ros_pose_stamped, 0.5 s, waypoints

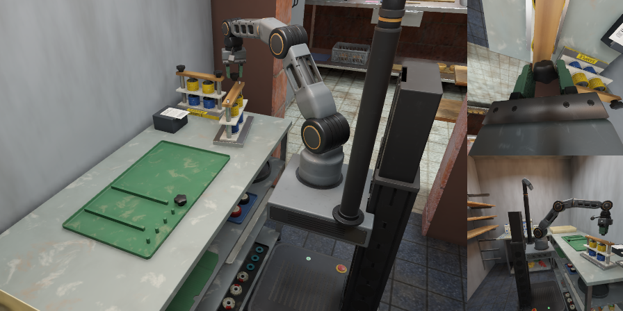R 506 -310 1061, -1 1 -100, 87 49 -1, 40. Base. Camera -70 985 1575, 35 -76 -55, -92 -40 -2
pose: {position: {x: 0.5058, y: -0.3099, z: 1.0606}, orientation: {x: -0.503, y: -0.864, z: 0.000, w: 0.006}}
gripper: {position: 0.0398}
base: {forward: 0.0000, left: 0.0000, turn_left: 0.000}

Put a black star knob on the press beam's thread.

pose: {position: {x: 0.5116, y: -0.3721, z: 1.0442}, orientation: {x: -0.460, y: -0.888, z: 0.002, w: 0.004}}
gripper: {position: 0.0342}
